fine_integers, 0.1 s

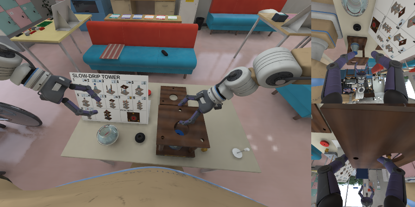R 348 -91 220, 0 57 -82, -100 0 0, 72, tips 0 -46 146, 0 43 146. L 312 249 299, 10 -57 -82, 99 17 0, 40, tips 0 28 146, 0 -28 147. Base. Head 4 54. Camera 94 6 633, 58 4 -81, 7 -100 0
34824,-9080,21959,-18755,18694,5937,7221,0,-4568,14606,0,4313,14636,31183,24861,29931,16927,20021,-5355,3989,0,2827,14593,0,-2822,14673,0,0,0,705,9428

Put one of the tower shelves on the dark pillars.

34828,-9114,21143,-18711,18715,6081,5741,0,-1911,14194,0,525,13732,31200,24853,29927,16930,20019,-5353,3999,0,2867,14583,0,-2832,14670,4,5,2,699,9417
